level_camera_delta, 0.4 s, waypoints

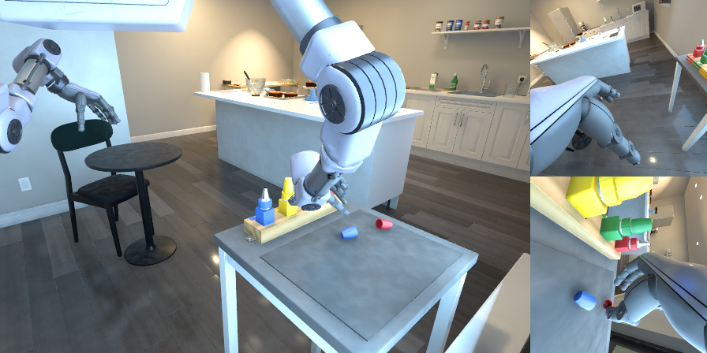R 222 398 778, 69 73 0, 1 0 100, 41, tips 15 19 124, 23 75 125, 5 75 125, -11 40 66, -27 37 59. L -523 201 963, 29 95 -13, -49 3 -87, 96, tips 15 12 123, 26 -105 124, 5 -106 125, -16 -106 122, -40 -102 103. Base. Camera 1347, 0 37 93, 100 -1 0

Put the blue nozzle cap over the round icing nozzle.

R524530488501478480499t500499500i500500500m500500500r500500500l500500500 L500500500 B500500500
